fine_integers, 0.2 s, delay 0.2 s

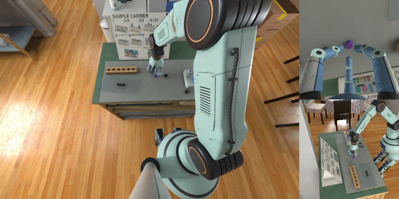R 478 143 886, 0 -1 -100, 76 64 -1, 28, tips 0 -22 147, 19 11 147, -19 11 147. Base. Camera 29 208 1493, 36 -2 -93, -4 -100 0
47780,14337,88601,13245,28474,-153,2770,0,-2234,14678,1883,1080,14671,-1876,1051,14675,0,0,0

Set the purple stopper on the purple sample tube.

47728,14350,87954,13105,28523,-147,2758,0,-2172,14652,1830,1076,14658,-1866,1039,14653,1,22,0
